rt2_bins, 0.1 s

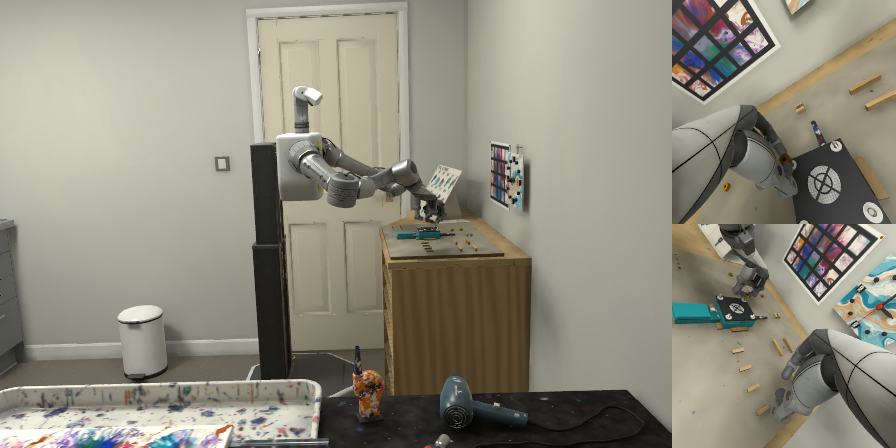R 549 -248 1024, 0 0 -100, 80 59 0, 6, tips 17 35 122, 18 67 124, 7 47 80, -10 44 71. L 626 42 954, 0 0 -100, -98 -19 0, 4, tips 17 -36 122, 19 -64 123, 7 -49 68, -12 -46 61. Base. Camera 313 -2492 1437, -5 98 -18, 100 4 -4

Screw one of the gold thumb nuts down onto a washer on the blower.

0 128 128 128 128 128 128 240 128 128 128 128 128 128 128 128 128 128 128 128 128 128 127 128 128 128 255 128 128 128 128 128 128 128 128 128 128 128 128 128 128 128
